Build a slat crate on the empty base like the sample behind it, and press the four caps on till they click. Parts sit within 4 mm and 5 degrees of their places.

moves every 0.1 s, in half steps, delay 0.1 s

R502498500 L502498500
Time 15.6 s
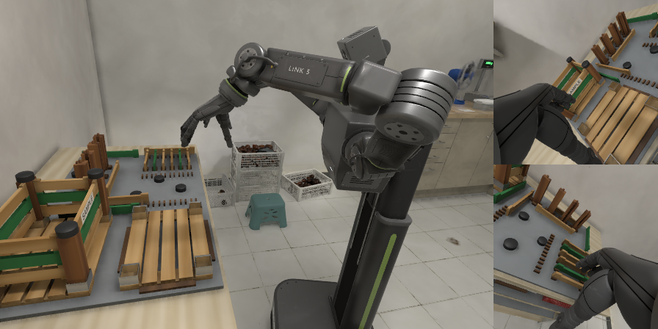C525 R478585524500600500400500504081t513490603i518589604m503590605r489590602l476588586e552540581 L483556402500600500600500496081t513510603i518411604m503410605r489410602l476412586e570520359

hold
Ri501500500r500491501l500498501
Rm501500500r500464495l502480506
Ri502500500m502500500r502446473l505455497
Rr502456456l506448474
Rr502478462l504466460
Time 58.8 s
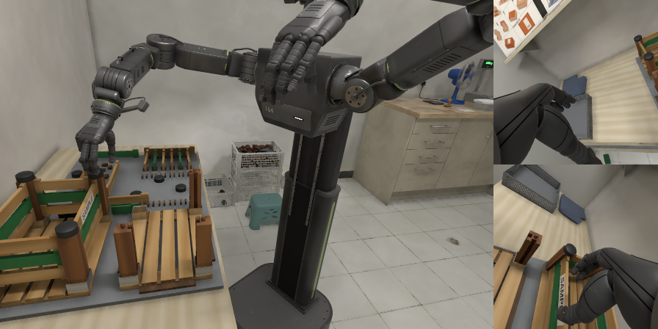C525 R419575405499600500474500403050t512508605i520570605m505570605r492534556l482533550e433517499 L518515349500600500572500569081t513510603i518411604m503410605r489410602l476412586e609480381

R427500611500548500500e497494584
R427504611500546500500e500500580
R429510610502546500500e503506575
R428514608502546500500e506508572
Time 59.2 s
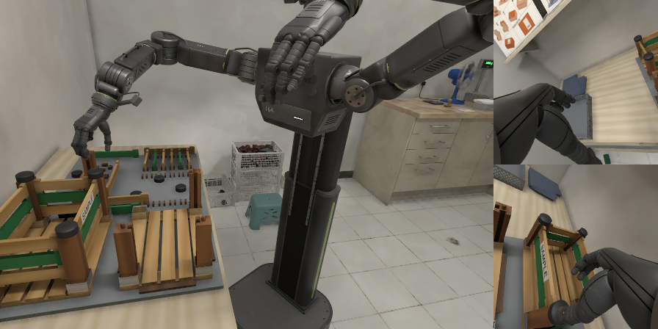C525 R406575423500600500449499414050t512508605i520570605m505570605r492534556l482533550e432515514 L518515349500600500572500569081t513510603i518411604m503410605r489410602l476412586e609479381

R428520608502548500500e507512564
R428524608502548500500
R428528608500548500500
R429532610500548500500
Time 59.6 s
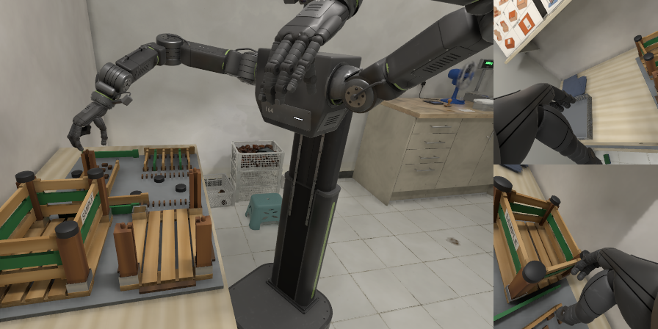C525 R394578441500600500427500431050t512508605i520570605m505570605r492534556l482533550e433516526 L518515349500600500572500569081t513510603i518411604m503410605r489410602l476412586e609480381

R429536610500546500500
R428536608502546500500e510518537
R426538609502548502500e508514527
R430538606502546502500e506512521
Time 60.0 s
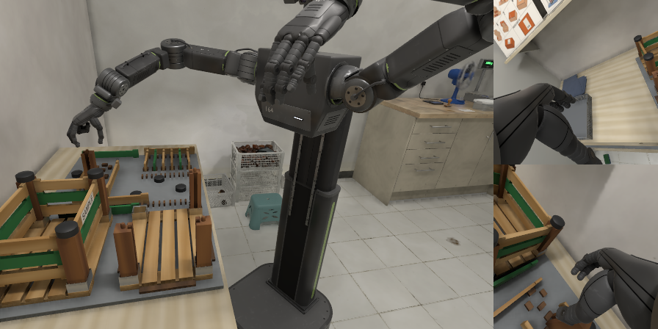C525 R381585460501600500411501454050t512508605i520570605m505570605r492534556l482533550e435520535 L518515349500600500572500569081t513510603i518411604m503410605r489410602l476412586e609480381

R443542589500538502500e502514512
R459542568500528502500
R477530537500518502500
R489516518
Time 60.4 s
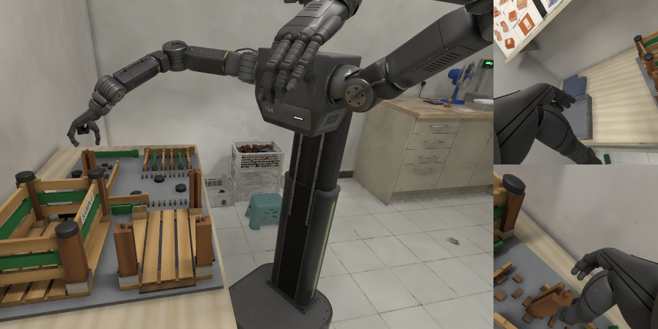C525 R371592474500600500404500473050t512508605i520570605m505570605r492534556l482533550e436523539 L518515349500600500572500569081t513510603i518411604m503410605r489410602l476412586e609479381

hold
R502498502500500500500
hold
hold
hold
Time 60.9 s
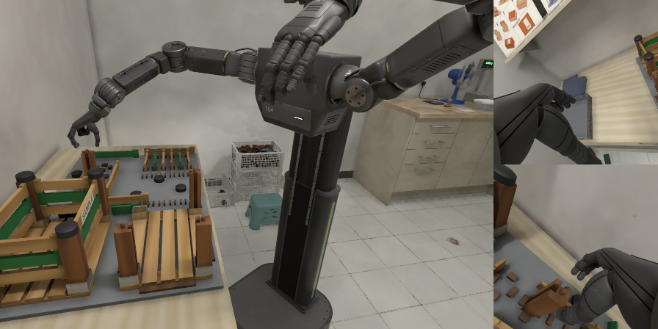C525 R371593475500600500403500476050t512508605i520570605m505570605r492534556l482533550e436523539 L518515349500600500572500569081t513510603i518411604m503410605r489410602l476412586e609479381

hold
R502498500
R504498497
hold
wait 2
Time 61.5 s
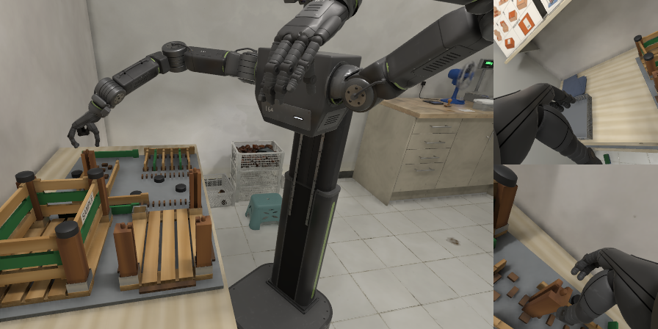C525 R371593475500600500403500476050t512508605i520570605m505570605r492534556l482533550e436523538 L518515349500600500572500569081t513510603i518411604m503410605r489410602l476412586e609479381

hold
R502512498
R500528498
R500548498
R502558500t500503500i500497500m500497500
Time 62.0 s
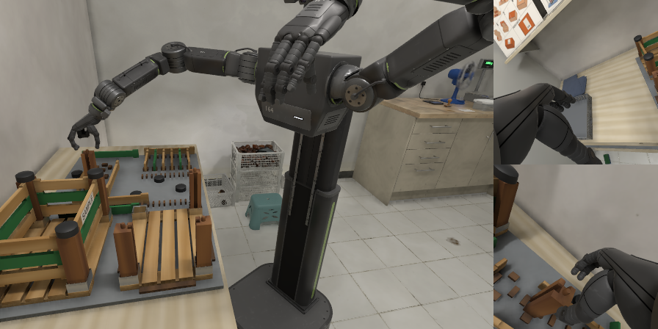C525 R370596475500600500403501476050t512508605i520570605m505570605r492534556l482533550e435524537 L518515349500600500572500569081t513510603i518411604m503410605r489410602l476412586e609479381

R502552502t500508500i500491500m500492500
R502540502t500512500i500488500m500488500
Rt500511500i500488500m500488500
R502508502t500509500i500496500m500495500
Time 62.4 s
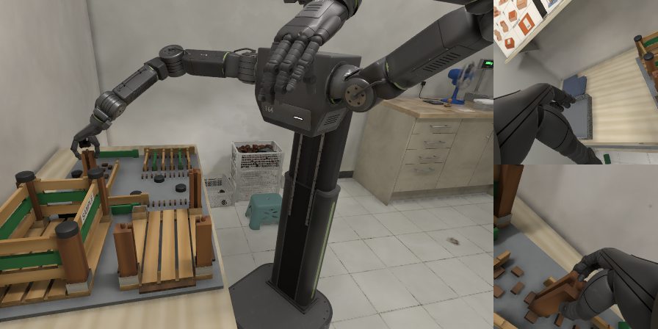C525 R370604474500600500403501476033t512516605i520561605m505561605r492534556l482533550e435527535 L518515349500600500572500569081t513510603i518411604m503410605r489410602l476412586e609479381

Rt500501500i499500500m500500499
Rt501508498i499498499m500498499r500500499l500500499
Rt501513497i499494499m500494498r500500497l500500498
R502500500t501514496i500493498l501500498
R502484500t501515497i499491499m500491498l501500498
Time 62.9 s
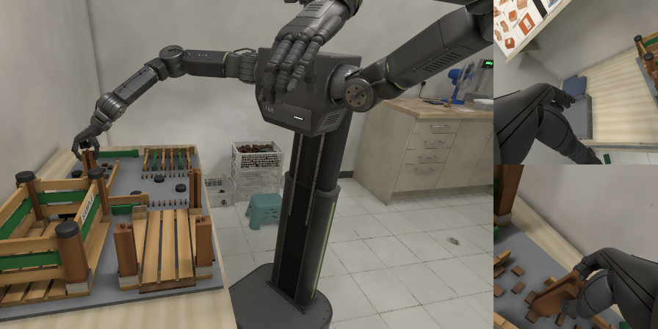C525 R370605474500600500403500476030t512518604i520560605m505560605r492534555l482533549e434527534 L518515349500600500572500569081t513510603i518411604m503410605r489410602l476412586e609479381

R504456499i499491498r500500498l501501498
R513428493500494502500r500500498
R527416482500480500500r500500498l500500498e512472528
R545426470500468500500e509474523
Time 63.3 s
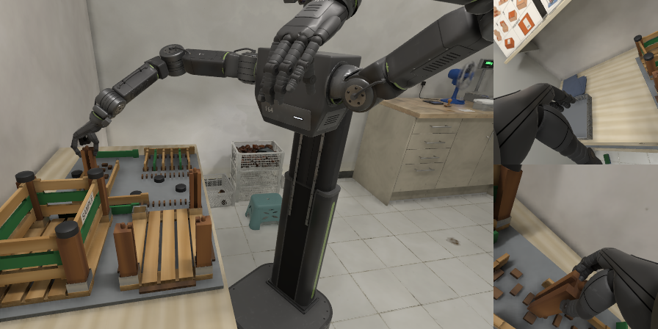C525 R371600474500600500403500475029t512517605i520559605m506559605r492534552l483534547e435526536 L518515349500600500572500569081t513510603i518411604m503410605r489410602l476412586e609479381

R556452462500458500500i500493499m499493498r500500498l500500498
R561474457500454500500
R562488455500452500500
R562492455500452498500t502516496i499493498r500501498l500501499
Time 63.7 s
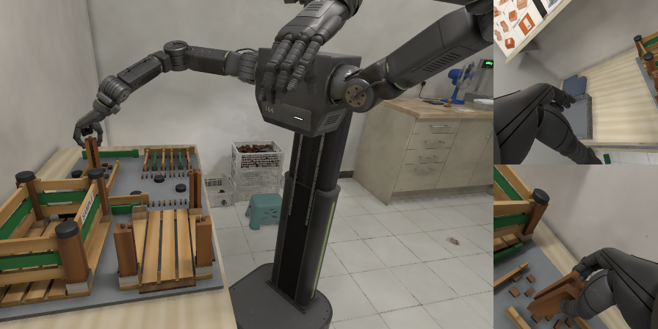C525 R379590468500600500411500455029t512517605i520559605m505559605r492533550l482534545e437523541 L518515349500600500572500569081t513510603i518411604m503410605r489410602l476412586e609479381

R565492456500452498500
R565492456500452498500
R565490456498450498500
R563492457500450498500
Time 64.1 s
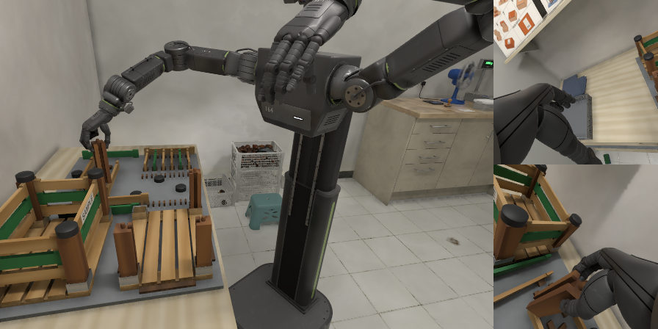C525 R389589461500600501426500432029t513517604i520559605m505559605r492534548l482535544e437522541 L518515349500600500572500569081t513510603i518411604m503410605r489410602l476412586e609479381

R563492457500452500500r500501499l500501499e495490485
R562492455500452500500
R564492454498452500500
R565490456500452498500
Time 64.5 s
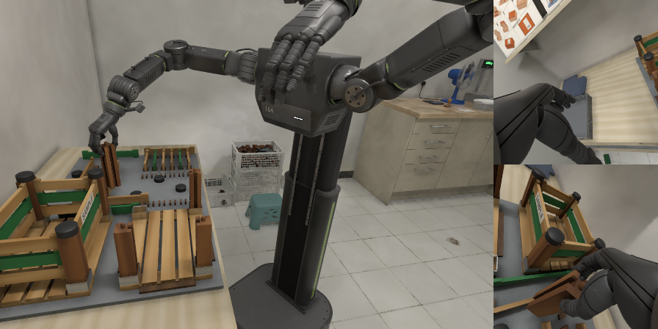C525 R399588453500600501449501414029t513517604i520559605m505559605r492535547l482535543e436521540 L518515349500600500572500569081t513510603i518411604m503410605r489410602l476412586e609479381

R565492456500452498500
R563490457500452498500
R563492457500452500500
R563492457500452500500
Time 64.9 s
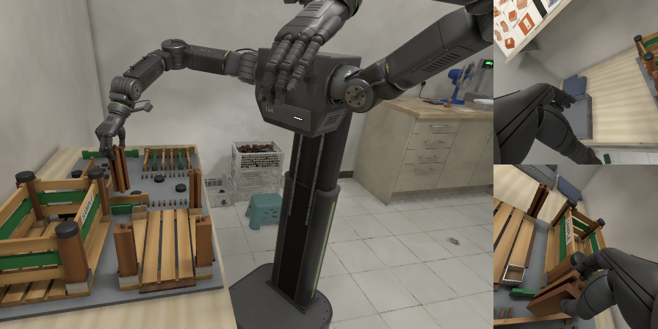C525 R409587445500600501475501403029t513517604i520559605m505559605r492535547l482536543e435521536 L518515349500600500572500569081t513510603i518411604m503410605r489410602l476412586e609480381

R565492456500452500500t500515496r499501500e490494459
R565492456500450498500
R565492456500452498500
R556506462500458498500
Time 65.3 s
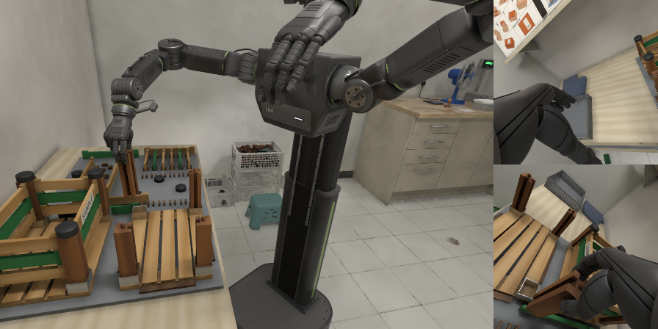C525 R420586438500600501503501400029t512517604i520559605m505559605r491536547l482536543e433521530 L518515349500600500572500569081t513510603i518411604m503410605r489410602l476412586e609480382

R540532474498470500500
R523542485498482500500
R511532496
hold
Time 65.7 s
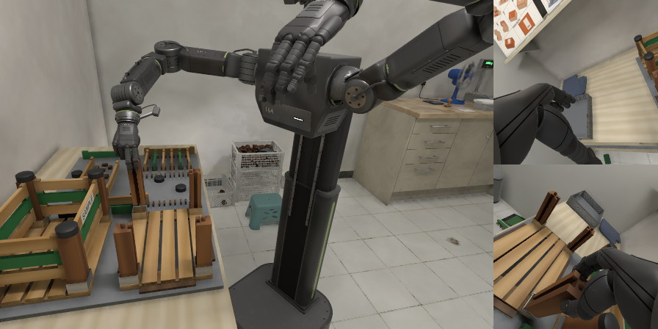C525 R427590432500600501523501403029t512517604i520559605m505559605r491536547l482536543e432523524 L518515349500600500572500569081t513510603i518411604m503410605r489410602l476412586e609480382

hold
hold
hold
R502502500498500502500
R502506500497500505500
